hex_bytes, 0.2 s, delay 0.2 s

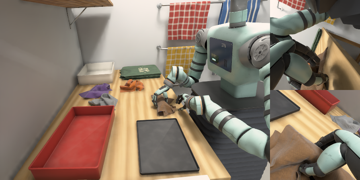R 120 462 762, -1 97 -24, -99 -4 -11, 31, tips 18 13 105, 18 57 106, 3 56 105. L 216 444 722, -37 81 46, -7 47 -88, 28, tips 13 -17 105, 17 -58 105, 4 -58 105. Base. Camera 1258, -2 43 90, 100 5 0

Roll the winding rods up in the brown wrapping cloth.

800800800800800800CCE80080080080080080080080080075E87571F8028BE790B0D800800800800800800800800800800800800
